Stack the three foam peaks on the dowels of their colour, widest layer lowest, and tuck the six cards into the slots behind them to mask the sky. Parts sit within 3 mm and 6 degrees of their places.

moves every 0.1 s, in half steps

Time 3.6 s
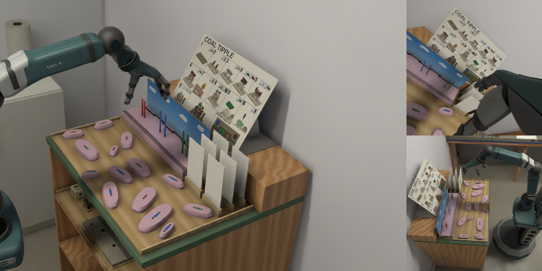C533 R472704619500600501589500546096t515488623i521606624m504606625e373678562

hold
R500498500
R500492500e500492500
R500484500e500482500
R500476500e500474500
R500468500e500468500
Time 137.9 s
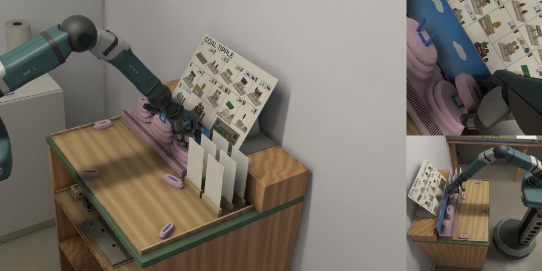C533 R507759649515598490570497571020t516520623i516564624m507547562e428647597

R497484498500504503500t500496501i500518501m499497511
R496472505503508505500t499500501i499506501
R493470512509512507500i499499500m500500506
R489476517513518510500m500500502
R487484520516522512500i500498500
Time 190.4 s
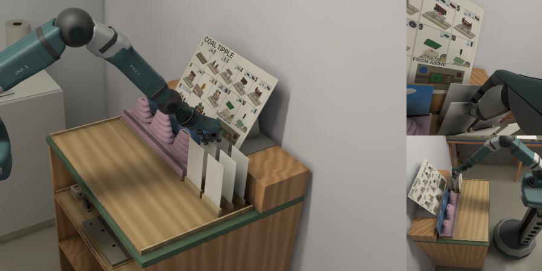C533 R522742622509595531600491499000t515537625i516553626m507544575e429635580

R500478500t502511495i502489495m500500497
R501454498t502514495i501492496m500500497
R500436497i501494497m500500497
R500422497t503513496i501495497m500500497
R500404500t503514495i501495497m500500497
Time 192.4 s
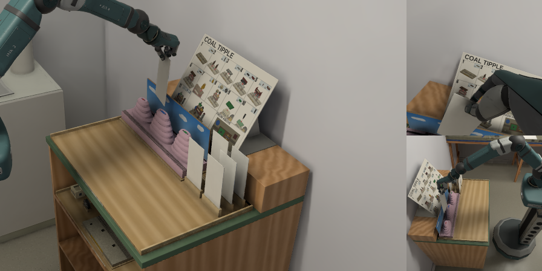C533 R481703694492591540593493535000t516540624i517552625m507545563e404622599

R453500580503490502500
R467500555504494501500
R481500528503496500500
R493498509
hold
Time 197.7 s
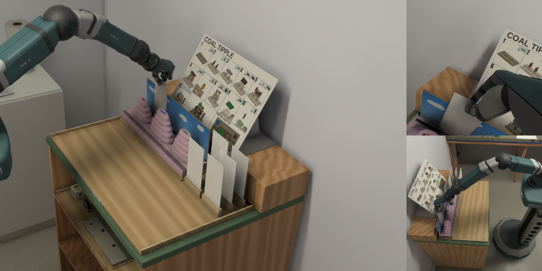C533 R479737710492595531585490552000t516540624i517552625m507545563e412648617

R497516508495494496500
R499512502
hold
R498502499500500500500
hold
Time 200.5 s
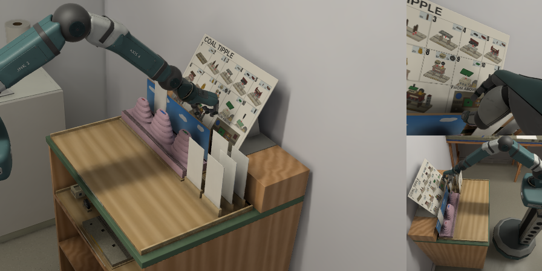C533 R519733649505593537599491508015t516526624i515567625m506543574e426636589

R565506398503522500500
R551514423502516501500
R531522451502510501500
R514516476
hold
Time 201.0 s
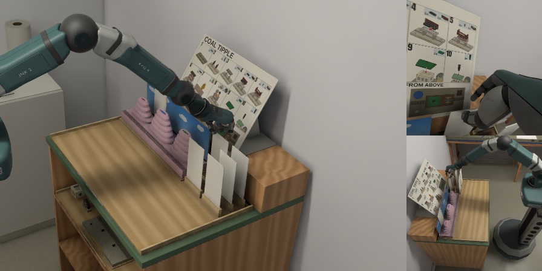C533 R532736630510592538599492493015t516526624i515567625m506543574e431640582

hold
hold
R501514496500500500500t499503500i500496500
R499528494
R499528494i500496500
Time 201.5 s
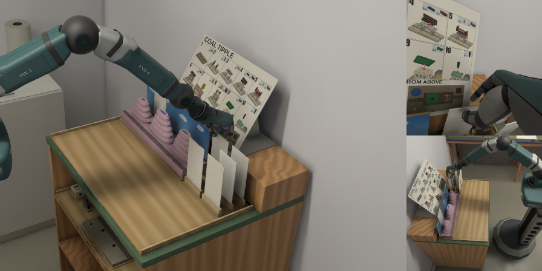C533 R532738629510592537599492493013t515527624i515566625m506543574e432641582

R500520497t500503500i500496500
R500510500501500498500i500496500
Rt500503500i500496500
R500500500500500500500t500503501i500495500
Ri501495500
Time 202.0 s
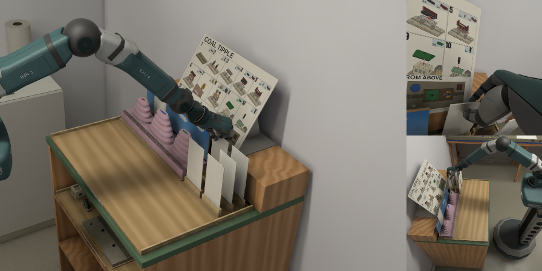C533 R532742629511592538599491493005t515531624i516560625m506543574e433643583

Rt500503500i501495500
Rt500505500i501495500
Rt500505500i500495500
Rt500505500i500495500
Rt500502500i500498500
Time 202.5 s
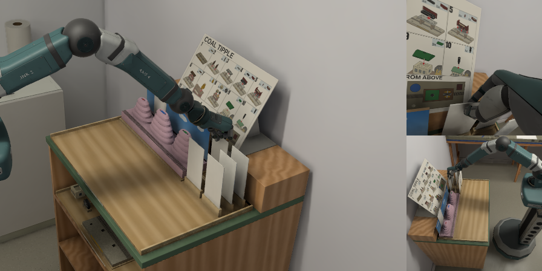C533 R532742628511592538599491493000t515536625i516554626m506543574e433643583

R500496500t501505498i501495498
R500478500t501509496i501491496m500500497
R500456500t502513496i502488495
R498436499m500500497
R500424497m500500497
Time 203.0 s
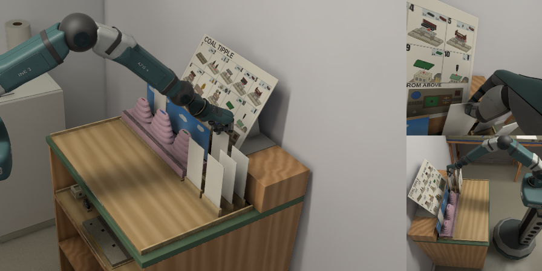C533 R532736629511592538599491493000t514538624i517551625m506544572e430638582

R501406498m500500497
R500388500m500500497
R492378507t500510496m500500497
R484380518500496500500
R463406544502492501500m500500497
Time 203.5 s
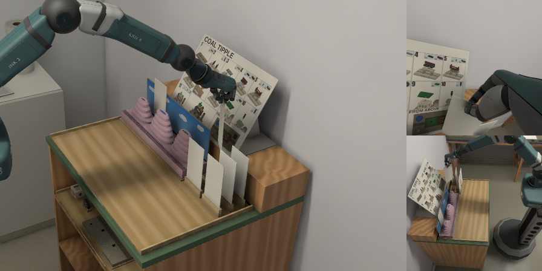C533 R531704630511592538599491494000t516539624i517551625m506544567e421625579

R439438571502488501500
R425474589504486501500m500500497
R419498594504484501500
R417510595504484501500
R418510598504484501500m500501499
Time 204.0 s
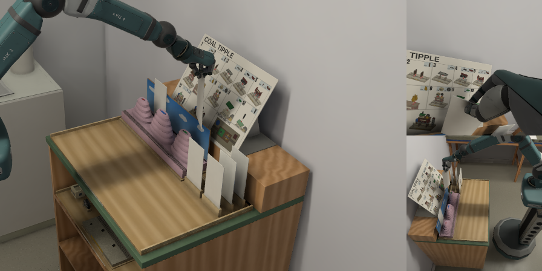C533 R512697652505591542599491507000t516539624i517551625m506544564e411618584

R418510598503484502500
R415510599503482502500
R416512597504482501500
R418510598504484501500
R419510599505484504500
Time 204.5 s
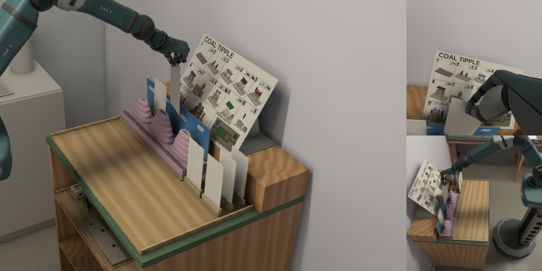C533 R490700678497589545597492522000t514539623i517551625m506545563e404618592

R421508601503484502500
R426508604504484501500
R432508609504484501500
R440506608503486502500
R448504602503488502500t503509497
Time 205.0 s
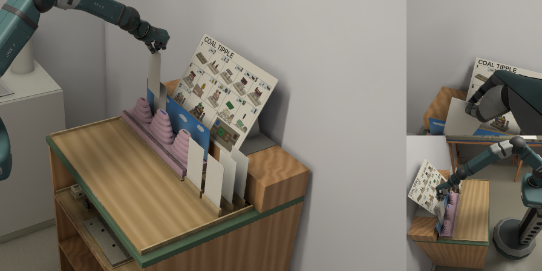C533 R471702706488588546593493536000t514539623i517551625m506545563e401624605

R460502580504490501500
R472502555503494500500
R486500527
hold
hold
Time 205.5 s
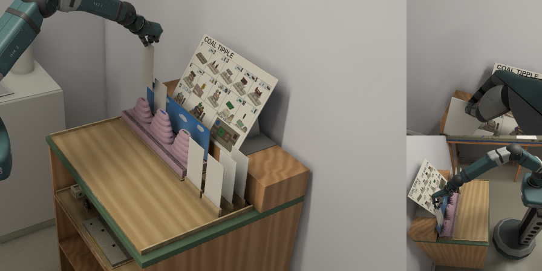C533 R465703719485587547591493541000t514539624i517551625m506545563e401630611

R498500499500500500500
hold
hold
hold
R505520504
